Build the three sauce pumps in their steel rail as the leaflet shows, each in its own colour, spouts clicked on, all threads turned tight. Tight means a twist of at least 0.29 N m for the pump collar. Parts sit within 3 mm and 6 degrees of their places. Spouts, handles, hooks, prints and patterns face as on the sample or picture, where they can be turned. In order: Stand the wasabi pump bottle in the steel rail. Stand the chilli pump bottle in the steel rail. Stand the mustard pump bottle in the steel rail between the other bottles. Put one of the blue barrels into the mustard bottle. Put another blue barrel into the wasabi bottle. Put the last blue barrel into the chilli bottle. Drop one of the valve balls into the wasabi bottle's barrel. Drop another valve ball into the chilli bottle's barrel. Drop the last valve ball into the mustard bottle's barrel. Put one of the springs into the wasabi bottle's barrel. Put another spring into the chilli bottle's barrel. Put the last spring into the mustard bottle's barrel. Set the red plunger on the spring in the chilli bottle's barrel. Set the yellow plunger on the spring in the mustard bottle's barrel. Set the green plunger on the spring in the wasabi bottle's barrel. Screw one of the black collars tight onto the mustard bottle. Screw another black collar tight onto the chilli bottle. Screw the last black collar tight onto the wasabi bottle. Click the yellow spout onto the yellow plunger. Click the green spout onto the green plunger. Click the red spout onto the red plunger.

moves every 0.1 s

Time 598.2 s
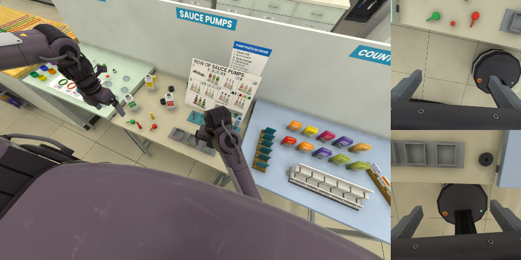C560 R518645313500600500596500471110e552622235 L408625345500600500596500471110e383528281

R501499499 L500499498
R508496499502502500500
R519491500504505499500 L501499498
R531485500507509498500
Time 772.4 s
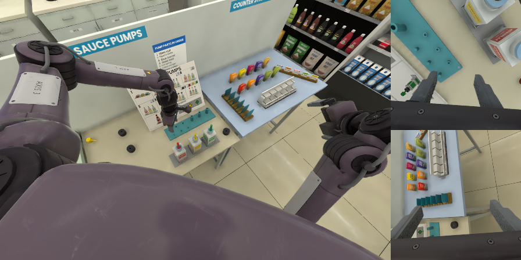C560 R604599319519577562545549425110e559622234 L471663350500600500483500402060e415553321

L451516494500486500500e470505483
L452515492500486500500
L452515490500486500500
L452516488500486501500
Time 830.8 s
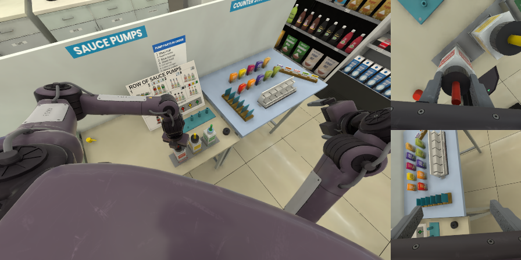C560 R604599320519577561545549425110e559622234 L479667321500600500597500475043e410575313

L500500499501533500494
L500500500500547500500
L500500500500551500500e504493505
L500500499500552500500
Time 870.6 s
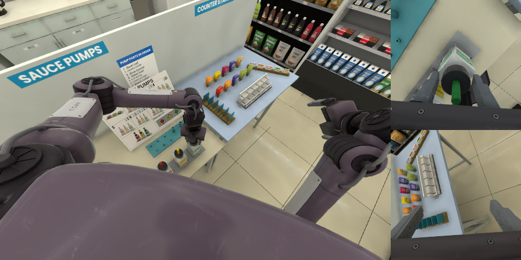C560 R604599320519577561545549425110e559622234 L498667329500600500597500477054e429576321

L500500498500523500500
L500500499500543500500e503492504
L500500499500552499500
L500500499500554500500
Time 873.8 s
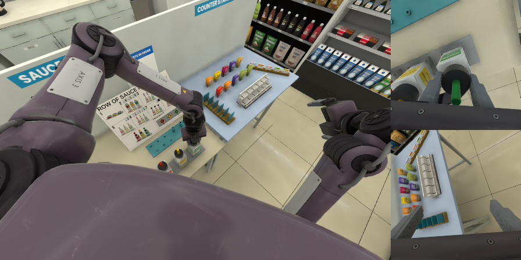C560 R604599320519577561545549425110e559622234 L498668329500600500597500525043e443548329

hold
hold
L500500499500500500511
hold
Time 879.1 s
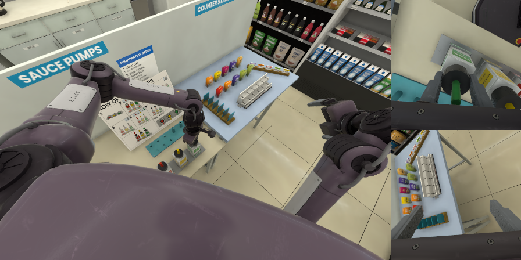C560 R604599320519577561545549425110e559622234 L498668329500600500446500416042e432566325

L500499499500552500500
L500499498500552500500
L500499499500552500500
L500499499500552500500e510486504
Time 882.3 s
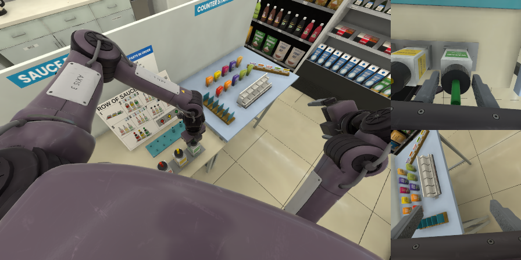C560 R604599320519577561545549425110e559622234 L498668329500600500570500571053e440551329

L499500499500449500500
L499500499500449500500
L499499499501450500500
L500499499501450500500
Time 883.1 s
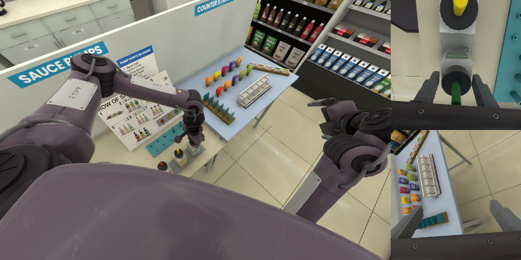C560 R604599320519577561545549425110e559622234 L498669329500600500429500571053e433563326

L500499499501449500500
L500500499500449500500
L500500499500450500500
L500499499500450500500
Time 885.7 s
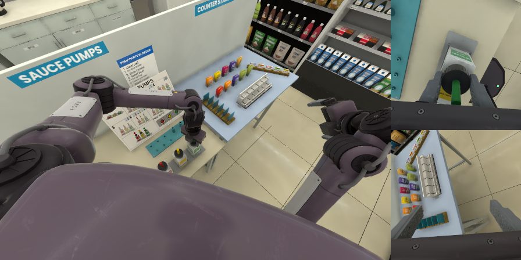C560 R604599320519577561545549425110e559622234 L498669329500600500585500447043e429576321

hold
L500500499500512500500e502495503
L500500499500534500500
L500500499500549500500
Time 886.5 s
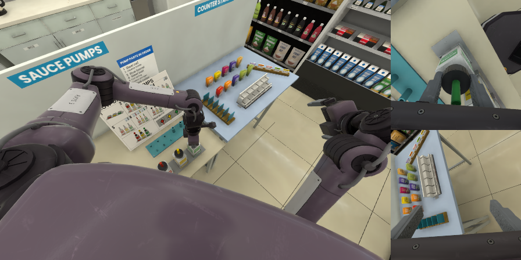C560 R604599320519577561545549425110e559622234 L498669329500600500496500400042e431569324

L501500498500554500500e507488505
L500500498500554500500
L499500498500555500500
L499500498500557500500
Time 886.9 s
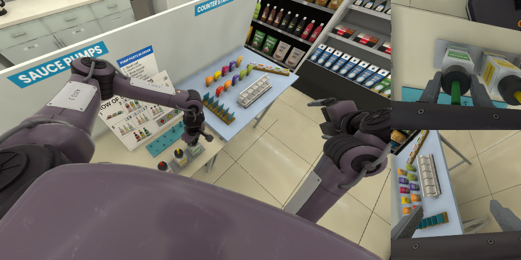C560 R604599320519577561545549425110e559622234 L498669329500600500426500433043e433564326

L500500498500557500500e507487504
L499500499500556500500
L500500499500557500500
L500500499500557500500e511485504
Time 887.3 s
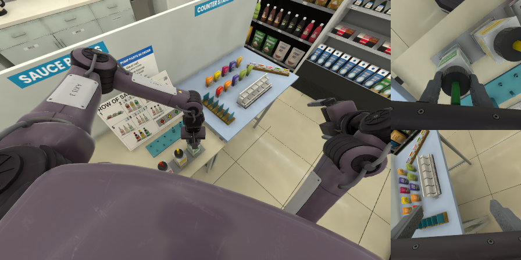C560 R604599320519577561545549425110e559622234 L498669329500600500400500509043e435559327

L500499499500556500500
L500499499500557500500
L500499499500556500500e505495501
L500499499500557500500e501500500
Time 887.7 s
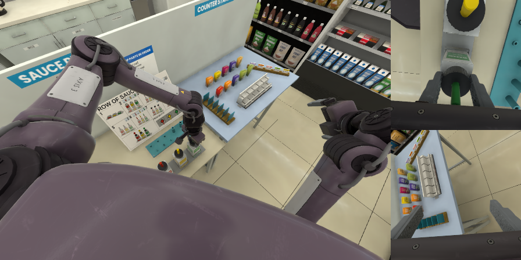C560 R604599320519577561545549425110e559622234 L497669329499600500438500579043e439554328

L501499499500557499500e501500500
L501500499500544499500
L500500498500523500500
L500500498500508500500
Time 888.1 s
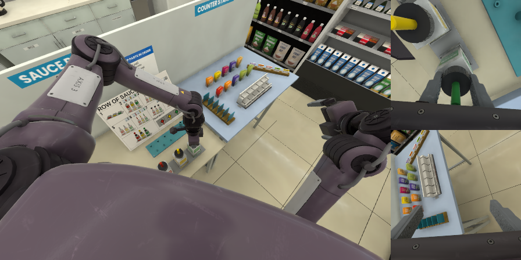C560 R604599319519577561545549425110e559622234 L498669329500600500491500600043e439554329

hold
hold
L500500498500513500500e498506499
L500500498500522500500
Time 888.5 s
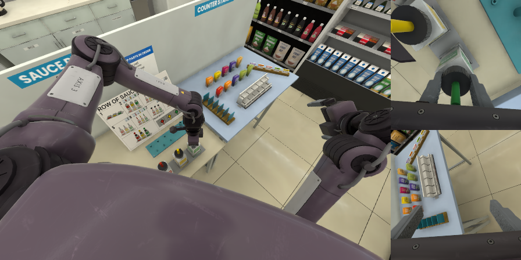C560 R604600319519577561545549425110e559622234 L498670329500600501500499600042e439555328

L499500498500516500500
hold
hold
L500500498500504500518
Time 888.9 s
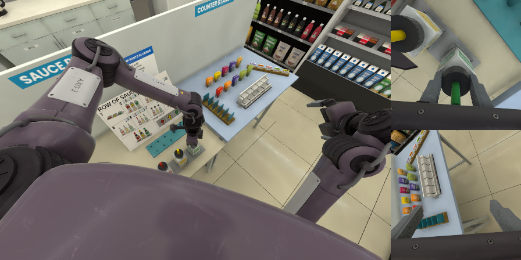C560 R604600319519577561545549425110e559622234 L498670329500600501511499599042e439555328

hold
hold
hold
hold
hold
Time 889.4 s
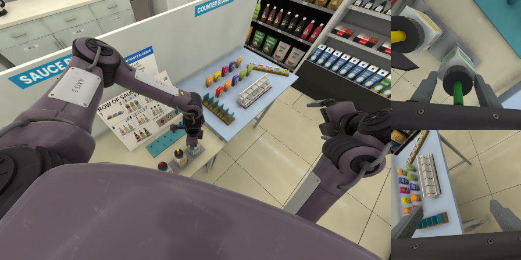C560 R604600319519577561545549425110e559622234 L498670329500600500513500599060e439555328

hold
hold
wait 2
L499499500
hold
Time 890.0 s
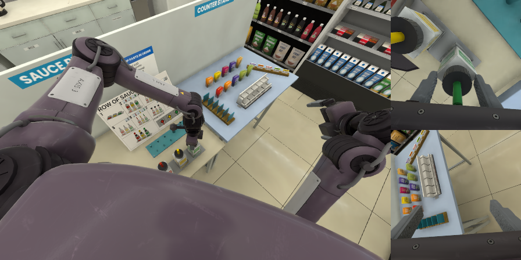C560 R604600320519577561545549425110e559622234 L498670329500600500514500599060e439555328

hold
hold
L500491499
L500480499
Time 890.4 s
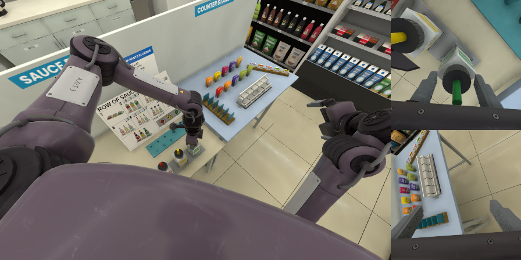C560 R604600319519577561545549425110e558622234 L497667329500600500514500599060e438554328

L500469500
L498463500500500500488
L491464504499497500500
L484471509499493500500
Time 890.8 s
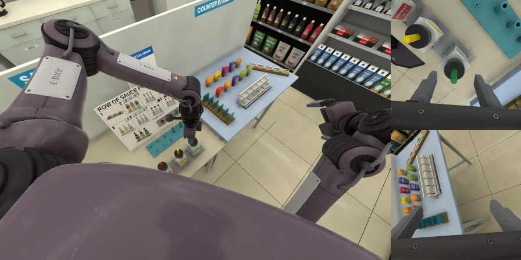C560 R604600320519577562545549425110e558622234 L496654330500600500512500599060e432546328

L476485514500491500500
L471498517500490500500
L476505514500492500500
L484507509500494500500
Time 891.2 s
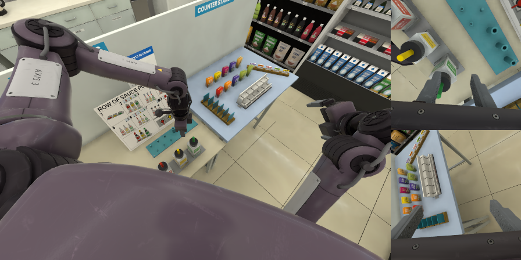C560 R604600320519577561545549425110e559622234 L485652337501600500498500600048e423544324

L493504504
hold
hold
hold
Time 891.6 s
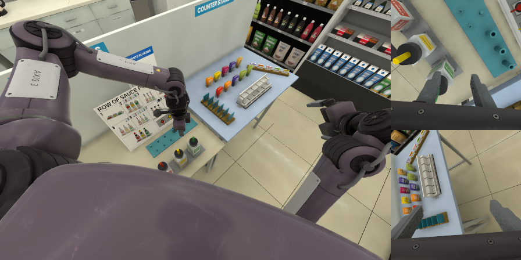C560 R604600320519577561545549425110e559622234 L483652338500600500496500600048e421545324

hold
hold
L500500498
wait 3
B500501503
B500503513
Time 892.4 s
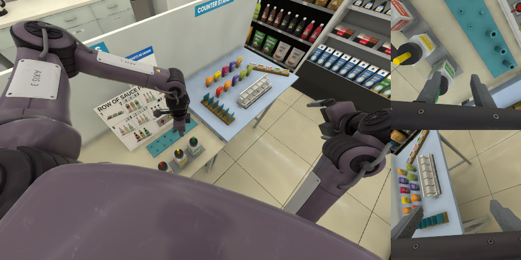C560 R604600320519577561545549425110e558622234 L483652338500600500496500600048e421545324

B500507528
B501511542
B501514553
L497500500 B500516562
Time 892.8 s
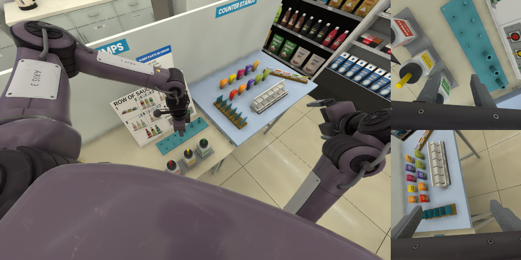C560 R604600320519577562545549425110e558622234 L483652338500600500496500600048e420545324

B499518568
B499519571
B500518570
B500517567
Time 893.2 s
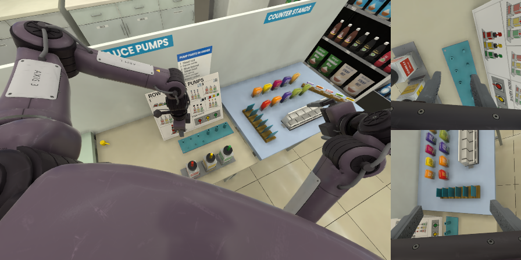C560 R604600319519577561545549425110e559622233 L484652337500600500496500600048e422545324

B500516561
B500513552
B500510541
B500507527
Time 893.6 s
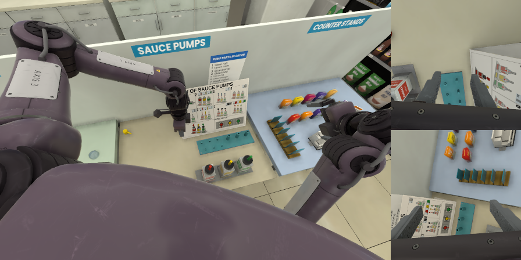C560 R604600319519577561546548425110e560622233 L484653337501600500496500600048e422545323

B500504513
hold
hold
hold
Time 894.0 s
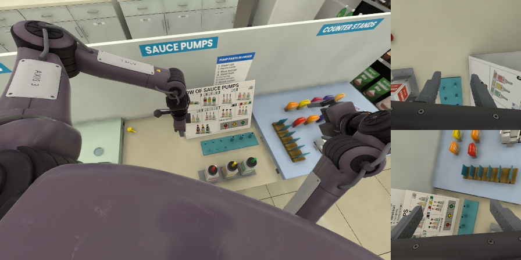C560 R604600319519577561545549425110e559622234 L484652338501600500496500600048e422545324

hold
hold
L494501498500496500500
L489503497500492500500
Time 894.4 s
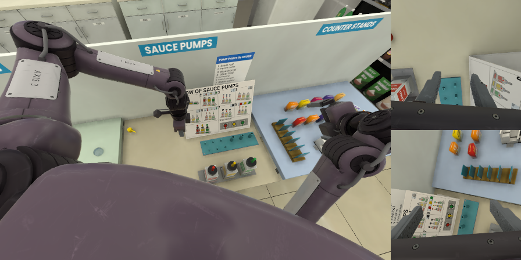C560 R604600320519577561545549425110e559622234 L483653338500600500494500600048e421545324

L483505496500487500500
L479506496500484500500
L477507496500483500500
L476508496500482500500
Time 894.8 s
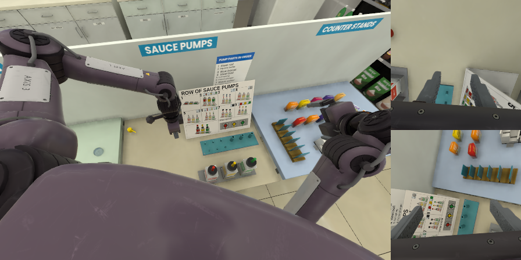C560 R604600320519577561545549425110e559622234 L475655336500600500475501597048e413547320

L475508496501482500500
L476507496500482500500
L476507497500482500500
L476508498500482501500
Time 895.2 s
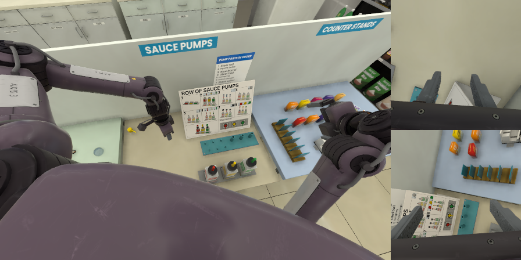C560 R604600320519577561545549425110e559622234 L463659335501600500446500584048e404550314

L476508498500482501500
L477507499500482500500
L477507500500482500500
L477508500500482500500
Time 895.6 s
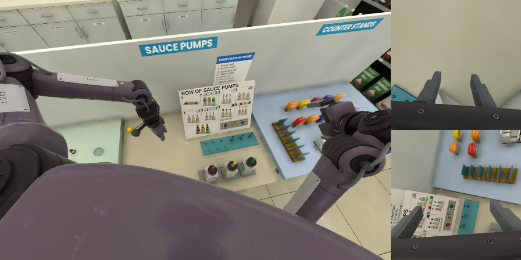C560 R604600320519577561545549425110e559622234 L454663335500600500427500568048e397552308

L476508501500482500500
L476508502501482500500
L477507503501482500500
L477507503500482500500
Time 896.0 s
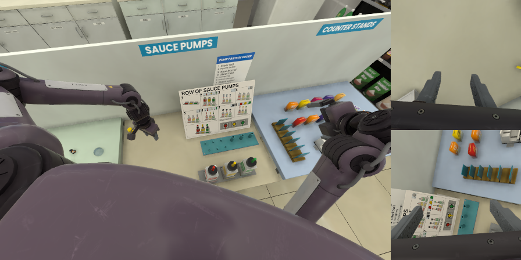C560 R604600320519577561545549425110e559622234 L442667336500600500409500542048e392553303

L478508503500482500500
L478508505500482501500
L478508506500483500500
L478507507500482500500
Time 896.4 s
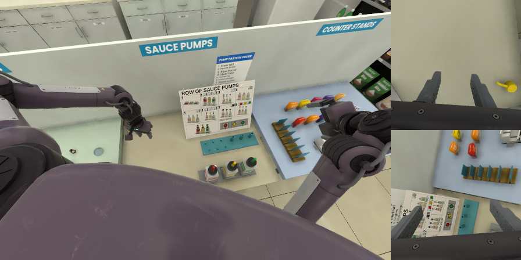C560 R604600320519577561545549425110e559622234 L432671338500600500401500515048e390554299

L478507507500482500500
L478508508501482500500
L479508509500482500500
L479507509500482501500
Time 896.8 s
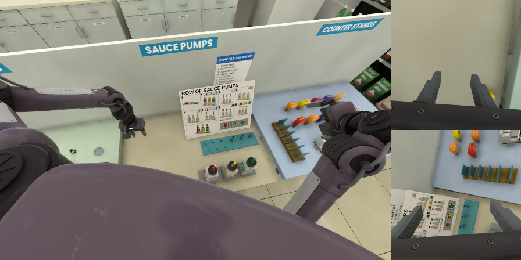C560 R604600320519577561545549425110e559622234 L423675342501600500400501490048e389555298

L480507511500482501500
L481507511500482500500
L481507512501482500500
L481507512501482500500
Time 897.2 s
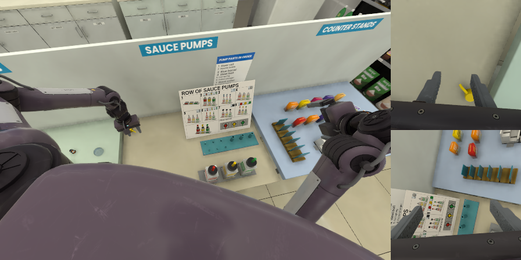C560 R604600320519577561545549425110e559622234 L414678347500600500407500463048e390557299

L482507514500482500500
L482507514500483500500
L483507515500483500500
L483507515500482501500
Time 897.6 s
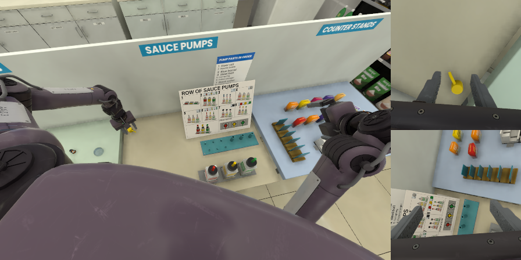C560 R604600320519577561545549425110e559622234 L405682353501600500421500439048e393560302

L483508515501482501500
L484508514501482500500
L485509512500483500500
L487510511500484500500
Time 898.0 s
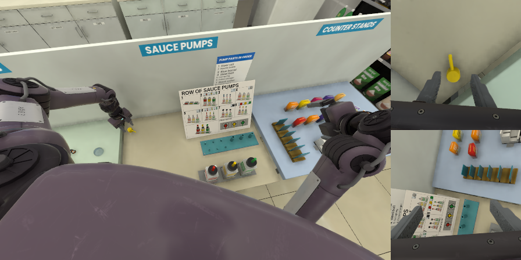C560 R604600320519577561545549425110e559622234 L397686360500600500441500419048e398565306

L491510508500487500500
L495508504500491501500
L498504501501496501500
hold
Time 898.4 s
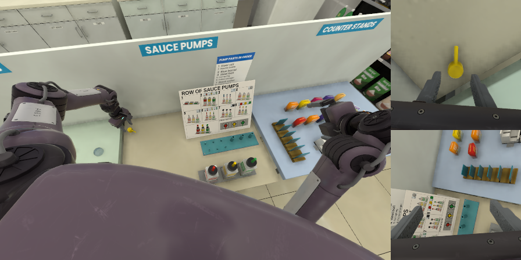C560 R604600319519577561545549425110e559622234 L394691364500600500456500410048e402570308

hold
L501498499500500500500
hold
hold
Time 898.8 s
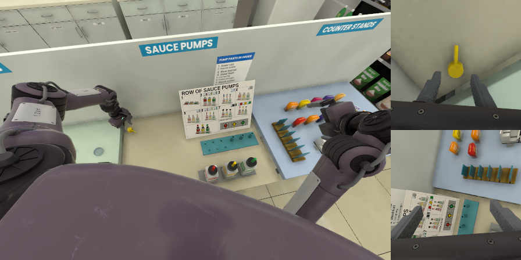C560 R604600320519577561545549425110e559622234 L394691364500600500456500410048e402570308

hold
hold
hold
L501498498
hold
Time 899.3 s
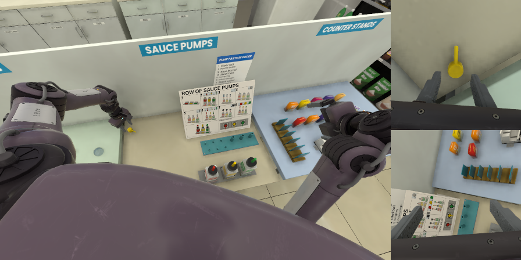C560 R604600320519577561545549425110e559622234 L394691364500600500456500410048e402570308

L501498498
hold
hold
L502508498
L503517498
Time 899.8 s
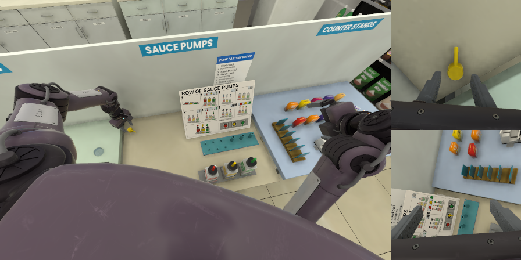C560 R604600320519577561545549425110e559622234 L394693364500600500456500410048e402571308

L503519498
L501516499
L501509498
L501502498
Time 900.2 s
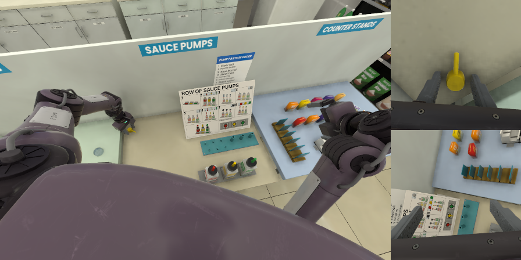C560 R604600320519577561545549425110e559622234 L394700363500600500456500410048e407577309

hold
L501499498500500500465
hold
hold
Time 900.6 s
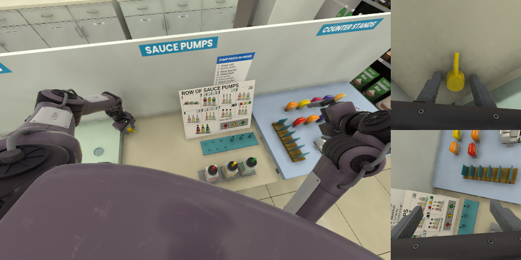C560 R604600320519577561545549425110e559622234 L395700363500600500456500410046e408577310

L500498499
hold
hold
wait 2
L503487498501501500500
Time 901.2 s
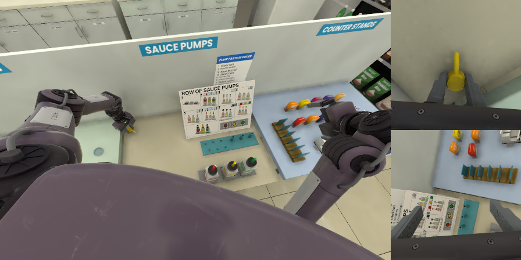C560 R604600320519577561545549425110e559622234 L394700363500600500456500410029e408577310

L507475497501503500500
L518468493500506500500e481471496
L531467488499509500500e483471494
L539468485500510500500e485476494
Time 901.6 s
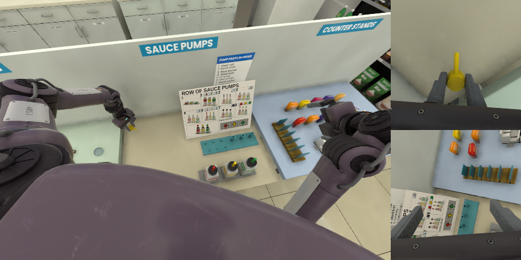C560 R604600320519577561546549425110e559622234 L402687361500600500448500414029e399565306

L544471485500511500500e490483495
L546473485499511500500
L545474485499511500500
L545474484500511500500
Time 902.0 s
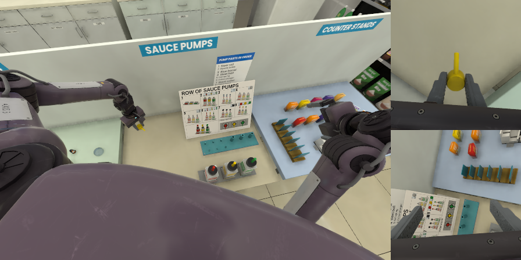C560 R604600320519577561545549425110e559622234 L422675355500600500434500424029e394559304

L545473484500511500500
L545473484499511500500
L545474485500511499500
L544476485500510500500e511494512
